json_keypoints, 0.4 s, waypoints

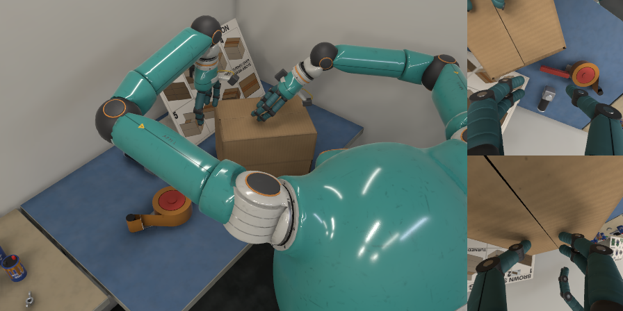R 491 62 1034, 20 65 -74, -90 43 13, 44, tips 0 -31 146, 12 29 147, -12 30 147. L 473 222 1079, 6 3 -100, -83 55 -3, 66, tips 0 42 145, 12 -40 147, -12 -41 146. Base. Camera -433 412 1786, 70 -20 -69, -28 -96 0
{"right": {"points": [466.7, -15.8, 1122.0, 519.7, 48.1, 1029.7, 462.6, 75.3, 1037.7], "thumb": [0.0, -31.1, 145.5], "index": [11.5, 29.1, 146.6], "middle": [-11.5, 30.3, 146.8]}, "left": {"points": [465.9, 218.5, 1198.6, 437.7, 245.8, 1077.5, 509.0, 198.8, 1080.4], "thumb": [0.0, 42.0, 145.5], "index": [11.5, -40.3, 146.8], "middle": [-11.5, -40.8, 146.4]}, "base": [0.0, 0.0, 0.000]}

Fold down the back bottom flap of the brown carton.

{"right": {"points": [440.4, -8.4, 1104.6, 514.2, 47.6, 1021.3, 462.8, 89.6, 1031.1], "thumb": [0.0, -33.5, 146.3], "index": [11.5, 31.1, 146.6], "middle": [-11.5, 30.7, 146.8]}, "left": {"points": [478.6, 252.4, 1180.0, 433.5, 264.7, 1061.4, 519.3, 259.5, 1059.4], "thumb": [0.0, 41.5, 144.9], "index": [11.5, -40.6, 146.8], "middle": [-11.5, -40.9, 146.4]}, "base": [-0.1, 0.1, 0.000]}
